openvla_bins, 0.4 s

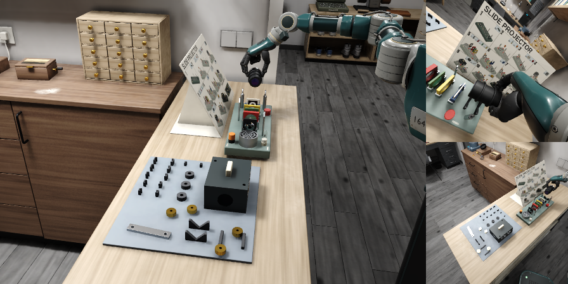R 162 -262 1527, -4 88 48, -99 -10 10, 39, tips 14 22 124, 23 75 125, 7 79 125, -10 43 56, -22 42 51. Base. Camera 695, 2 -87 -49

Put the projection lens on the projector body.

131 161 158 129 128 128 64 129 128 128 128 128 128 128 128 128 128 128 128 128 128 128 128 128 128
